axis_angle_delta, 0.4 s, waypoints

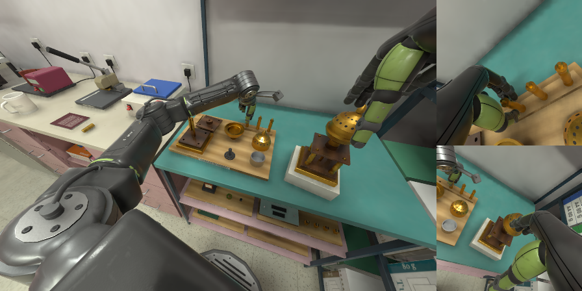R 358 -48 1196, 0 0 -100, 100 0 0, 96, tips 15 -12 123, 21 106 124, 4 106 125, -13 107 122, -28 104 102. L 628 194 933, 0 1 -100, -99 -17 0, 15, tips 15 -32 124, 24 -60 126, 6 -62 125, -10 -40 66, -21 -39 59. Camera 92 41 1323, 60 35 -72, 50 -87 0

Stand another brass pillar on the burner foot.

right position: 0.0 0.0 0.0; rotation: 0.38 -0.92 -0.02 0.1
left position: 0.0 0.0 -0.4; rotation: -0.47 -0.82 -0.34 0.1; gripper: 0.8; thumb: 0.0 -0.1 0.0; index: 0.0 0.5 0.0; middle: 0.0 0.5 0.0; ring: 0.0 0.0 0.0; little: 0.0 0.0 0.0
